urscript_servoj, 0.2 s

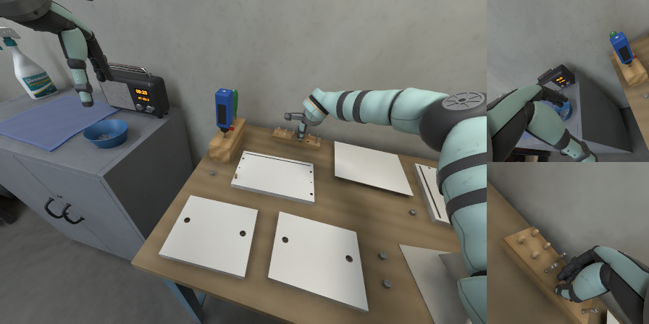R joints 106 61 -114 64 -111 54 -129, 695 -391 35, 0 0 -100, 87 -50 0, 5, tips 13 30 105, 20 48 105, 5 49 105. L joints 117 61 -61 99 124 -119 104, 522 123 317, 0 0 -100, -100 0 0, 81, tips 13 10 103, 18 -89 104, 3 -90 105. Torso joints 196. Base. Head -14 32. Camera 179 -22 441, 71 -20 -68, -24 -97 4
servoj([1.8433, 1.0689, -1.9974, 1.1253, -1.9316, 0.9349, -2.2431]) # right
rq_move(238) # right
set_thumb([0.013, 0.030, 0.105]) # right
set_index([0.020, 0.048, 0.105]) # right
set_middle([0.005, 0.049, 0.105]) # right
servoj([2.0505, 1.0689, -1.0724, 1.7309, 2.1670, -2.0713, 1.8142]) # left
rq_move(0) # left
set_thumb([0.013, 0.010, 0.103]) # left
set_index([0.018, -0.089, 0.104]) # left
set_middle([0.003, -0.090, 0.105]) # left
set_torso([0.196])
set_base([0.000, 0.000, 0.0000])
set_head([-0.2448, 0.5629])

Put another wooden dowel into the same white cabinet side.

rq_move(253) # right
set_thumb([0.013, 0.033, 0.104]) # right
set_index([0.020, 0.046, 0.105]) # right
set_base([0.000, 0.000, 0.0004])
